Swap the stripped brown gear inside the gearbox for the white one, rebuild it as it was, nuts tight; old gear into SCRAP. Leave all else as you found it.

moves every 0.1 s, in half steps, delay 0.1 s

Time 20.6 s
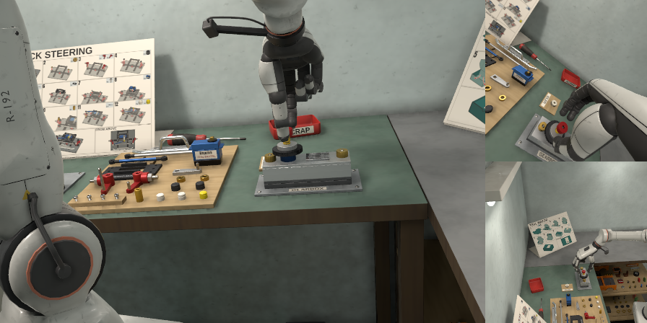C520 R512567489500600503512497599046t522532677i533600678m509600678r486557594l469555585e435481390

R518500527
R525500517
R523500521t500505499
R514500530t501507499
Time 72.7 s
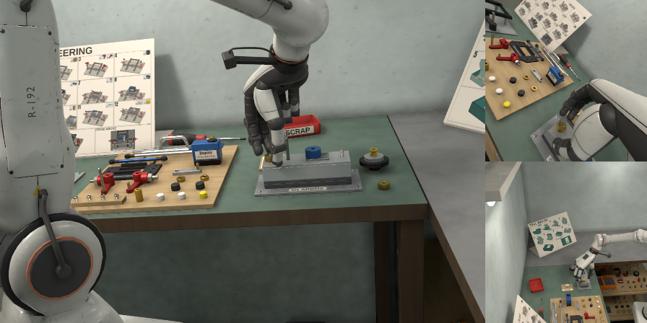C520 R504579489498600502476498597050t521529676i534600678m509601678r486557588l469556581e442481396

R497492501502560496500r500500503
R499494502501550498500r500500503l501499501
R499494502501542498500r500500503
R499494502501526498500l501499501
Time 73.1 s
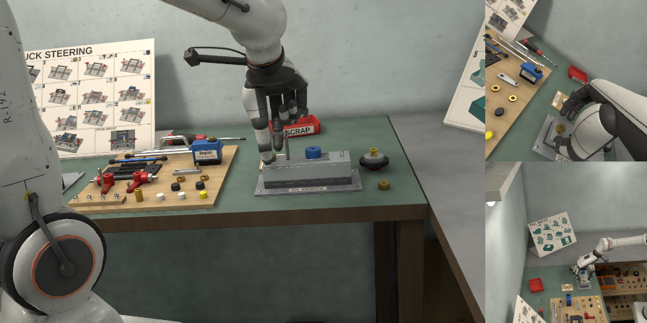C520 R504578490499600502521498598046t521533676i534600678m509600678r486558592l469557584e432481388

R499496502501510498500
R500498500
hold
hold
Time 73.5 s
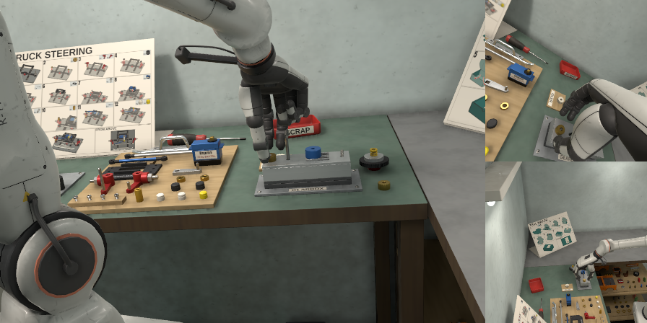C520 R504577490500600502533498594046t521533676i534600678m509600678r486557594l470556585e430481386

R504502509
R509506522501500498500
R517508524
R523504512
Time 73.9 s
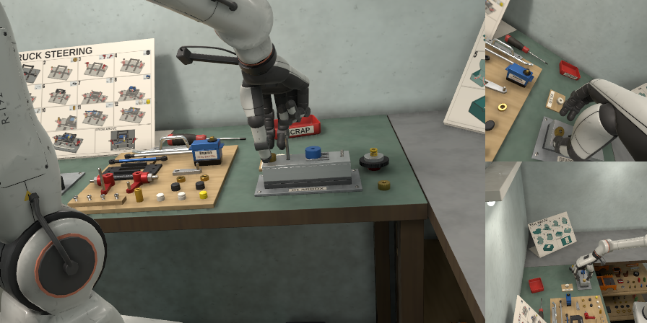C520 R505578493501600502533497594046t521533676i534600678m509600678r486557594l470556585e432481387

R527500509
R522502518t499505500
R511502526t499507500
R499502529t501508500
